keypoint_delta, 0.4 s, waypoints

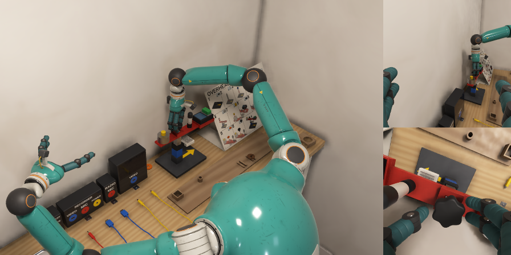R -37 1073 1368, 0 100 0, -37 0 -93, 49, tips 0 -33 146, 12 33 147, -12 32 146. L -359 828 927, 27 7 96, 96 11 -27, 126, tips 0 75 145, 12 -74 147, -12 -74 147. Base. Camera 1297, 1 62 78, 100 -2 0

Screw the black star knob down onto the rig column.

R497499499436500498566500503t500500500i500500500m500500500 L500500500 B500500500
